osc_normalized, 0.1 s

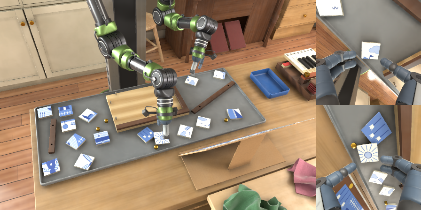R 668 -48 827, -1 0 -100, -98 22 1, 50, tips 0 -34 131, 12 33 132, -12 33 132. L 376 235 832, 0 0 -100, 72 -70 0, 50, tips 0 34 131, 12 -33 132, -12 -33 132. Base. Camera 1275 -333 1704, -63 26 -73, 35 94 4

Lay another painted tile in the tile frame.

[-0.003, 0.000, -0.056, -0.003, -0.004, 0.005, 0.20, 0.000, 0.000, 0.000, 0.000, 0.000, 0.000, 0.000, 0.000, 0.000, 0.000, 0.000, 0.000, 0.000, 0.000, 0.000, 0.20, 0.000, 0.000, 0.000, 0.000, 0.000, 0.000, 0.000, 0.000, 0.000, 0.000, 0.000, 0.000]
